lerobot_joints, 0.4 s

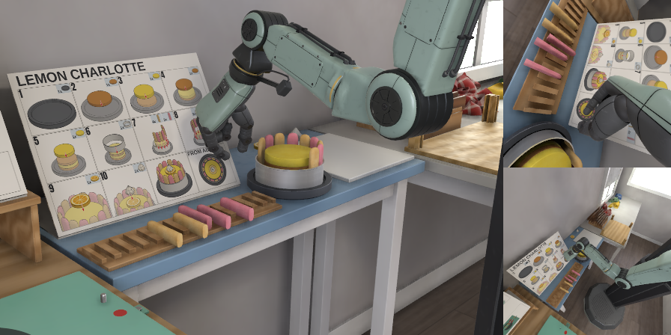R joints 68 8 99 8 -81 -77, 280 -486 96, -34 -42 -84, 94 -4 -35, 7, tips 20 38 148, 21 75 150, 8 52 89, -13 49 80. Torso joints 777. Base. Camera 590 749 486, -26 -91 -32, -96 27 2
{"j1.pos": 67.9, "j2.pos": 8.5, "j3.pos": 98.9, "j4.pos": 8.0, "j5.pos": -80.8, "j6.pos": -77.2, "grip.pos": 6, "thumb_x.pos": 19.6, "thumb_y.pos": 37.5, "thumb_z.pos": 148.4, "index_x.pos": 20.8, "index_y.pos": 74.5, "index_z.pos": 150.4, "middle_x.pos": 8.4, "middle_y.pos": 52.2, "middle_z.pos": 89.1, "ring_x.pos": -13.4, "ring_y.pos": 48.8, "ring_z.pos": 79.6, "t1.pos": 777.5, "forward.pos": 0.0, "left.pos": 0.0, "turn_left.pos": 0.0}

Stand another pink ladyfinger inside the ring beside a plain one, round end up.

{"j1.pos": 70.4, "j2.pos": 19.3, "j3.pos": 81.8, "j4.pos": 22.4, "j5.pos": -98.0, "j6.pos": -84.9, "grip.pos": 6, "thumb_x.pos": 19.6, "thumb_y.pos": 37.6, "thumb_z.pos": 148.4, "index_x.pos": 20.7, "index_y.pos": 74.4, "index_z.pos": 150.4, "middle_x.pos": 8.3, "middle_y.pos": 52.5, "middle_z.pos": 88.8, "ring_x.pos": -13.5, "ring_y.pos": 48.8, "ring_z.pos": 79.7, "t1.pos": 777.5, "forward.pos": 0.2, "left.pos": 0.0, "turn_left.pos": 0.0}
